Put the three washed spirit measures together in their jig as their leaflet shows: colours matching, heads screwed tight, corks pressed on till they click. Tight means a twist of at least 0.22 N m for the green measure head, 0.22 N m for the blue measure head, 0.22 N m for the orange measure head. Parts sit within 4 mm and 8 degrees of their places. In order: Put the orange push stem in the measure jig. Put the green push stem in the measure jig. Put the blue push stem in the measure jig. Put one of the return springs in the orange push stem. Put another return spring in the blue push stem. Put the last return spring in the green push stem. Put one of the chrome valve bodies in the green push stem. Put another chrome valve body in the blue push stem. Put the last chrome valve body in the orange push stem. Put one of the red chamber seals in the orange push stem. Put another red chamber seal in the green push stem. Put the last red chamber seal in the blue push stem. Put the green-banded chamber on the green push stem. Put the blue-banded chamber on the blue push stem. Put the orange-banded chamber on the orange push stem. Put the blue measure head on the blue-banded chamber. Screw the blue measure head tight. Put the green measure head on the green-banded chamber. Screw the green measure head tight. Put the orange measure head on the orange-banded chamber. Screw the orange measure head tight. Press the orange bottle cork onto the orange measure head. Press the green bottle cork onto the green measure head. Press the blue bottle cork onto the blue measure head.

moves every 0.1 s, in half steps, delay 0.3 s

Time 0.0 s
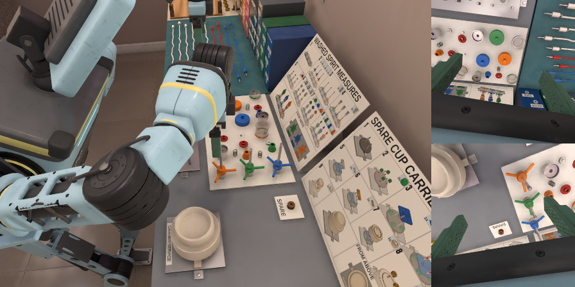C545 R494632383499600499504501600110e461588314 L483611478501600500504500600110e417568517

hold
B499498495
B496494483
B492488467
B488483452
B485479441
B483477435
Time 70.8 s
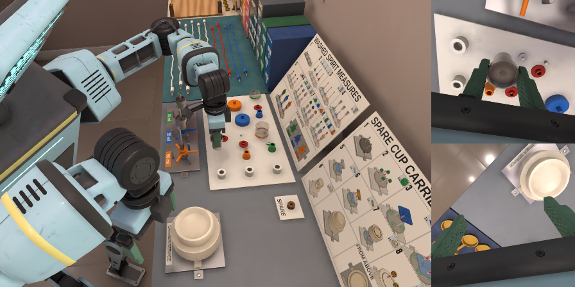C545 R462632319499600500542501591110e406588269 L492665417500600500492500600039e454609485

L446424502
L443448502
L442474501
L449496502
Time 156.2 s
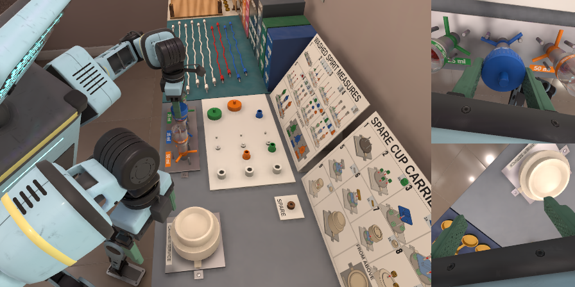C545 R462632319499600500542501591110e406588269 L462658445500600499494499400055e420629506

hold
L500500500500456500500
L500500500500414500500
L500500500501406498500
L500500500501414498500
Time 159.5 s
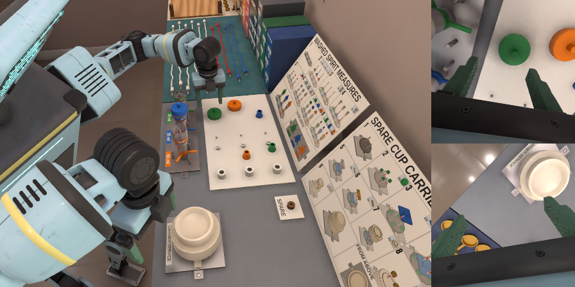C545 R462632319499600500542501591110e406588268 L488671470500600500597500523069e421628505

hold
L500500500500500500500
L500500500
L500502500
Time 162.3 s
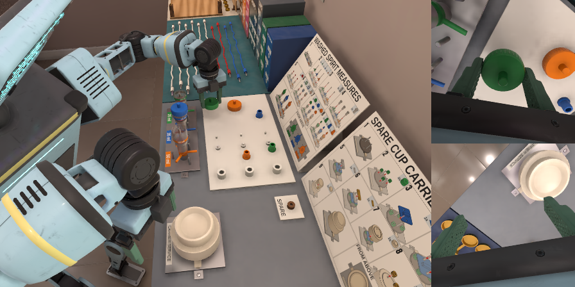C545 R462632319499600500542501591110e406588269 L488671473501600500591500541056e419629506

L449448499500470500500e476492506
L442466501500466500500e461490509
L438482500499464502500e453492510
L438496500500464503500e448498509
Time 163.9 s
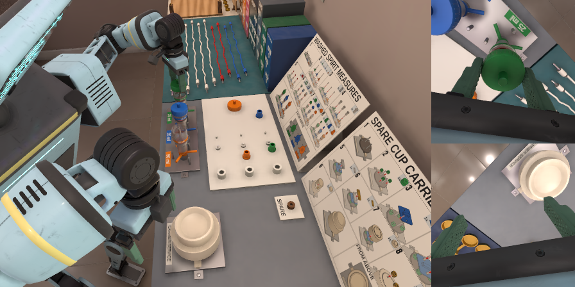C545 R462632319499600500542501591110e406588269 L460652473500600500430500571056e397623510

L500500500500496500500
hold
hold
L501522498
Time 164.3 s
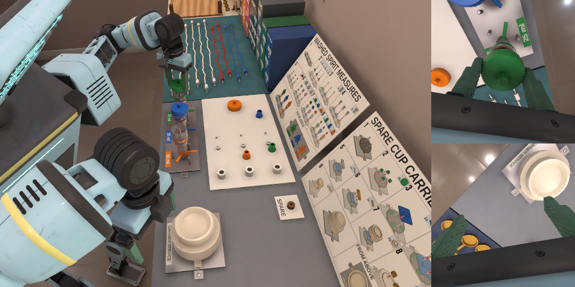C545 R462632319499600500542501591110e406588269 L460652473500600500413500549056e397623510

L501540498
L500534500
L500518500498508499500
L500508500500542500500
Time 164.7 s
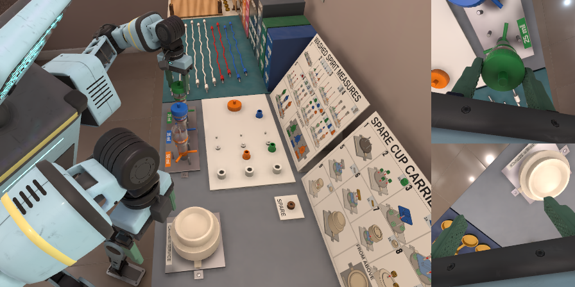C545 R462632319499600500542501591110e406588269 L460657473500600500413500549056e396624510

L500502500500580500500
L500502500500598500500
L498502499500602500500e500500500
L500502500502602501500
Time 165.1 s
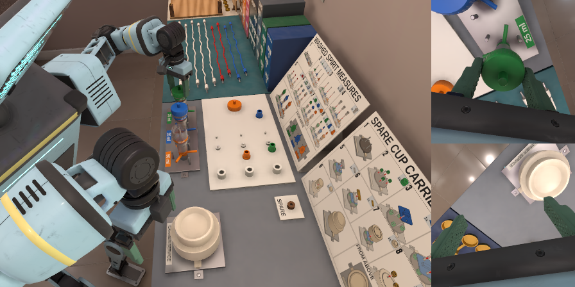C545 R462632319499600500542501591110e406588269 L460659473500600500425501566056e395624510

L500502500502602501500
L500502500499600502500
L500502500499602502500e499500502
L500502500500602500500
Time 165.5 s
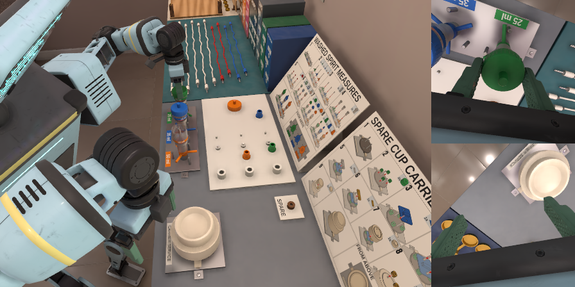C545 R462632319499600500542501591110e406588269 L460659473500600500502500600056e396626510

L500502500500602500500
L500502500499600502500
L500502500499602502500
L500502500500602500500e500502500
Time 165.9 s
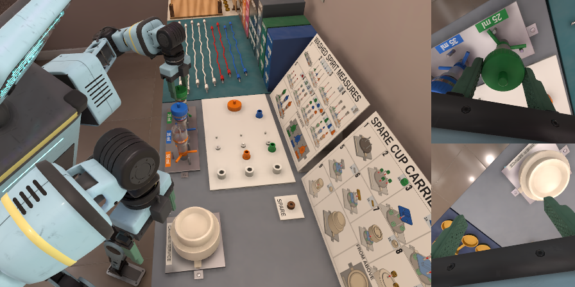C545 R462632319499600500542501591110e406588269 L460659473500600500564500577056e396626510

L498502499500602500500
L500502500500602500500
L500502500499602502500e500500500
L500502500499600502500
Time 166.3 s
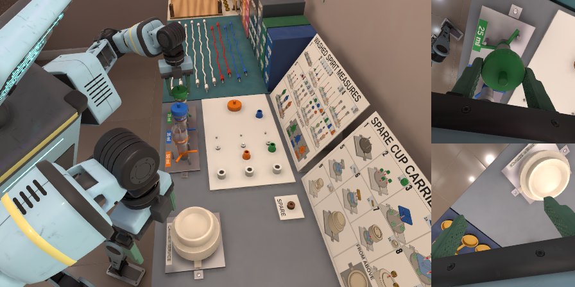C545 R462633319499600500542501591110e406588269 L460659473500600500599500511056e396627510

L500502500500600500500
L500502500500600500500
L500502500499600502500e500500500
L500502500499602502500
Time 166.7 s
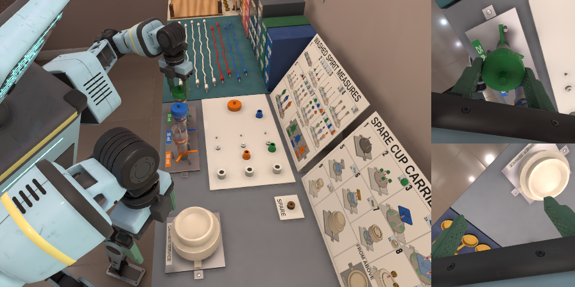C545 R462632319499600500542501591110e406588269 L460659473500600500579500439056e396628510

L498502499500602500500
L498502499500602500500
L500502500499594502510e500498500
L500502500499558502500
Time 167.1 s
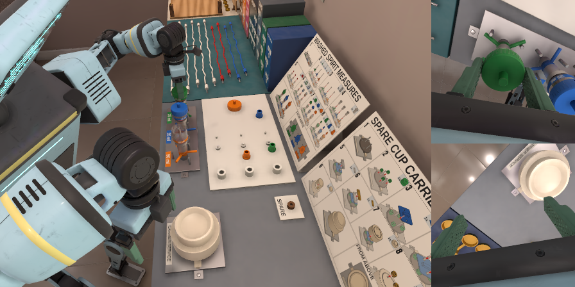C545 R462632319499600500542501591110e406588268 L460659473501600500505500400056e397629509

L500502500500510500500
L500500500500454500500
L500500500500412500500
L500500500500394500500
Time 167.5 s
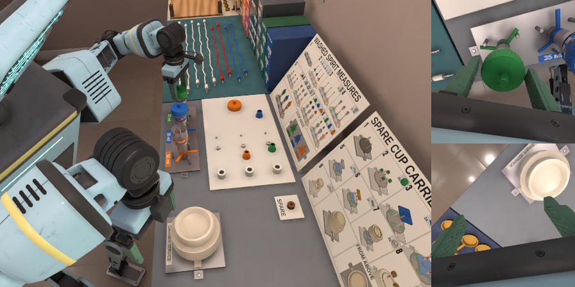C545 R462632319499600500542501591110e406588268 L460659473500600500462500408066e397629510

L500500500500390500500e499492502
L500500500502390501500
L500498500502390501500
L500498500501390498500
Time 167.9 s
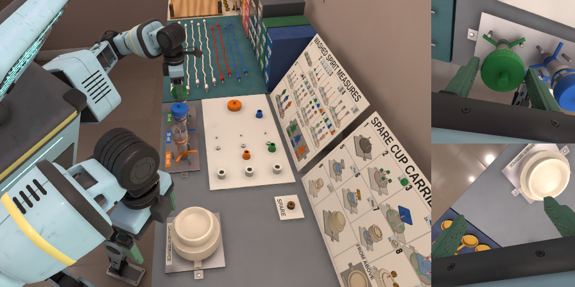C545 R462632319499600500542501591110e406588268 L460659473500600500525500403066e397629509

L500502500501392498500e497494500
L500500500500390500500
L500500500500390500500
L500500500500390500500e496492502
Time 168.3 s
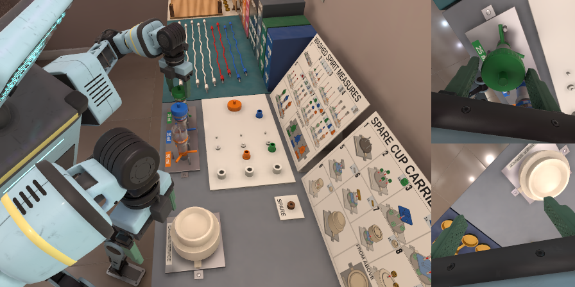C545 R462632319499600500542501591110e406589269 L460659473500600500588500453066e397628510

L500500500500392500500
L500500500500390500500
L500500500500390500500
L500500500502392501500
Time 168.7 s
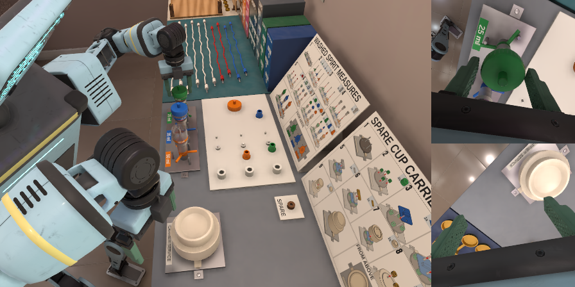C545 R462633319499600500542501591110e406588269 L460659473500600500594500534066e396627510

L500500500502390501500e499494502
L500500500501392498500
L500500500501392498500
L500500500500392500500e497492503
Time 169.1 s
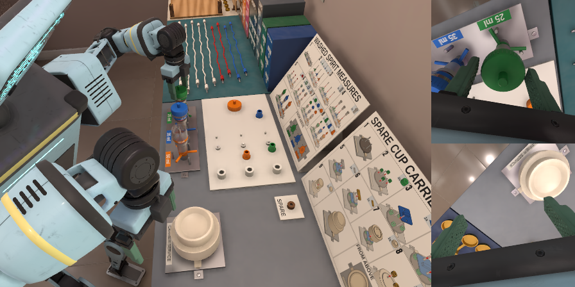C545 R462632319499600500542501591110e406588269 L460659473499600500539500592066e396627510

L500500500500390500500
L500500500500390500500
L500500500500392500500
L500500500500392500500e498490499
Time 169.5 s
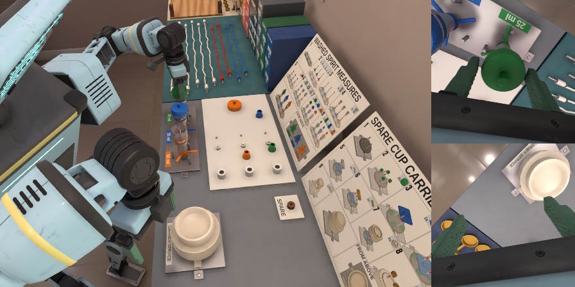C545 R462633319499600500542501591110e406588268 L460659473500600500458500591066e396625510

L500500500501392498500
L498500499501390498500
L500500500500390500500
L500500500500390500500e497490500
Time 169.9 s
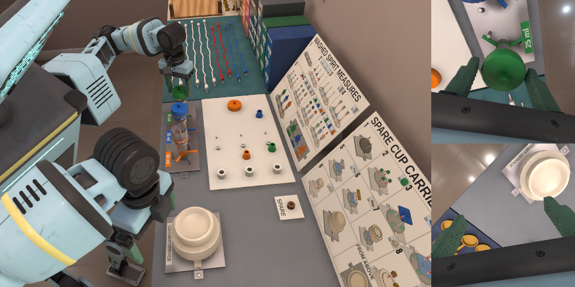C545 R462632319499600500542501591110e406588269 L460659473500600500405500531066e395624510

L500500500500398500484
L500500500500436500500
L500500500500476500500
L500500500
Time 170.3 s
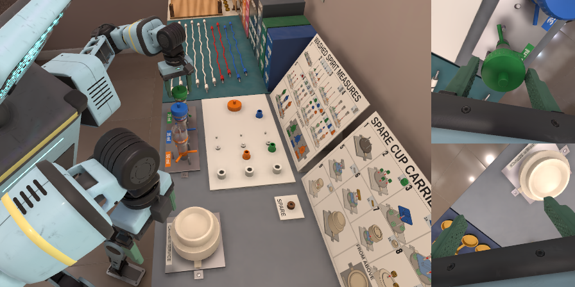C545 R462633319499600500542501591110e406588269 L460659473500600500418500443059e395623510

hold
L500500500501500498492
hold
L500500500500500500500
L500500500500508500500
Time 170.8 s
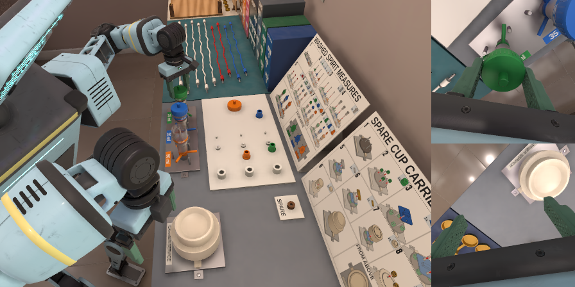C545 R462632319499600500542501591110e406588269 L460659473500600500424500435056e395623510

L500500500500546500500
L500500500500588500500
L500500500500606500500
L500500500499608502500e500498500
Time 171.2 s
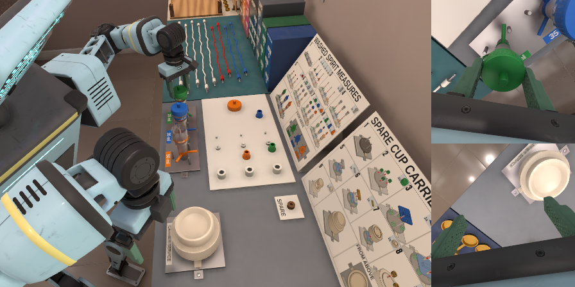C545 R462632319499600500542501591110e406588269 L460659473500600500423500436056e395623510

L500500500499610502500
L500500500500610500500
L500500500500610500500
L500500500499610502500
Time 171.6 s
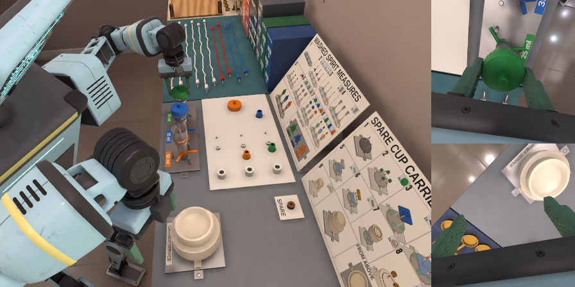C545 R462632319499600500542501591110e406588269 L460659473500600500400500504056e395624510

L500500500499610502500e502500501
L500500500499610502500
L500500500499610502500
L500500500499610502500
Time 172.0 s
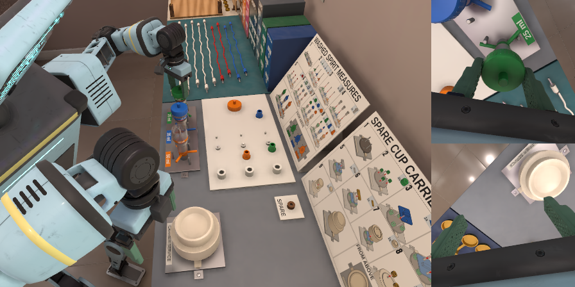C545 R462632319499600500542501591110e406588269 L460659473500600500436500577056e395625510

L498500499499610502500e499498502
L498500499499610502500
L498500499499610502500
L498500499499610502500
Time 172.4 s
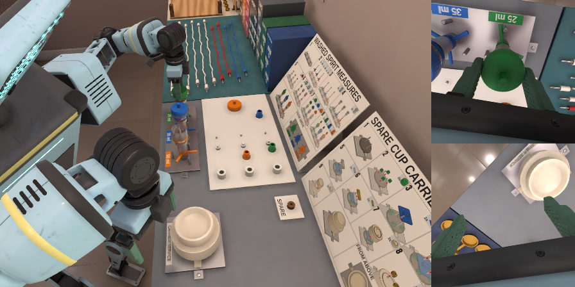C545 R462632319499600500542501591110e406588269 L460659473500600500513500599056e396626510

L498500499499610502500e499500502
L498500499499610502500
L498500499499610502500
L500500500499608502500
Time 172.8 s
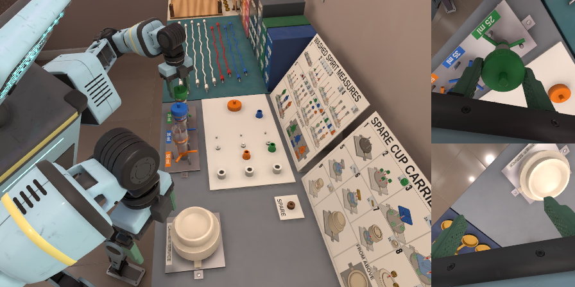C545 R463632319499600500542501591110e406588269 L460659473500600500582500557056e396627510

L500500500499608502500e500500500
L500500500500610503500
L500500500502610501500
L499500502500610500500
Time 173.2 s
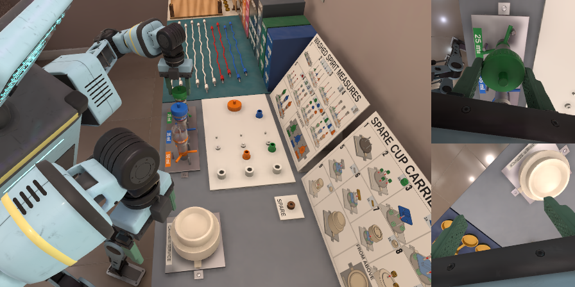C545 R462632319499600500542501591110e406589269 L460659473500600500598500478056e396628510

L499500502500610500500e497502500
L499500502500608500500
L500500500500610500500
L500500500500602500510
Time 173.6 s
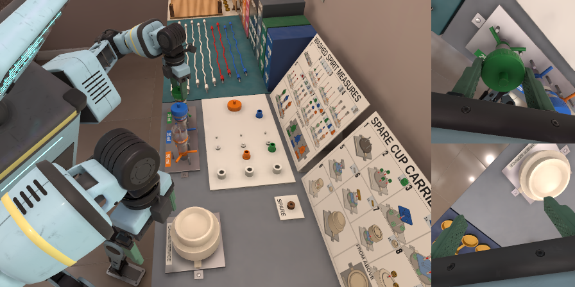C545 R463633319499600500542501591110e406588268 L460660473500600500549500413055e397629510

L500500500500562500500
L500500500500512500500
L500500500500454500500e499494502
L500500500500412500500
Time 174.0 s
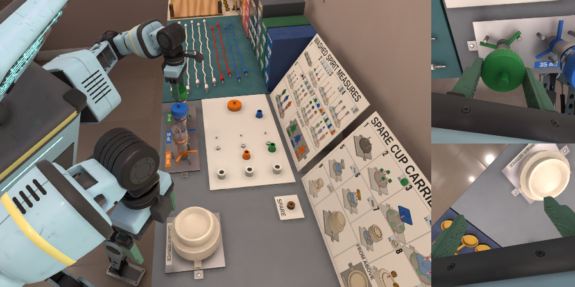C545 R462632319499600500542501591110e406588268 L460660473500600500466500406065e397630509

L500500500500394500500
L502498501501390498500e500492500
L500500500502390501500
L500500500500390500500
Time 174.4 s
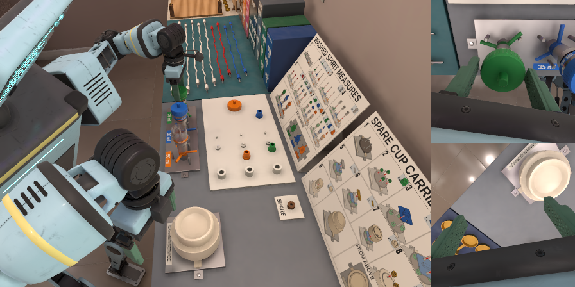C545 R462633319499600500542501591110e406589269 L460660473500600500496500400065e396629510

L500502500500390500500
L500500500500390500500e500492500
L500500500502392501500
L500500500502390501500
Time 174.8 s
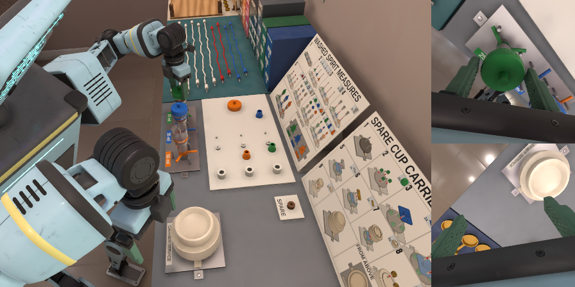C545 R462632319499600500542501591110e406588269 L460660473500600500578500437065e396629510

L500500500501390498500e497494500
L500500500501392498500
L500500500500392500500
L500500500500390500500
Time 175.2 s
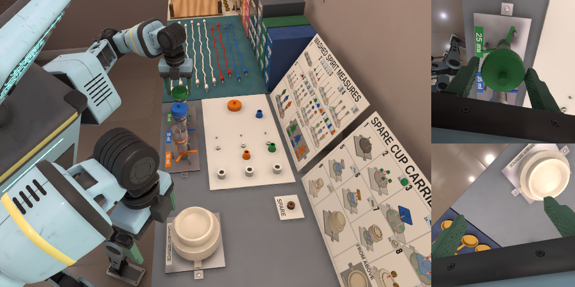C545 R462632319499600500542501591110e406588269 L460660473500600500599500515065e396627510

L500500500500390500500e496494502
L500500500500390500500
L500500500500392500500
L500500500500392500500e496494502
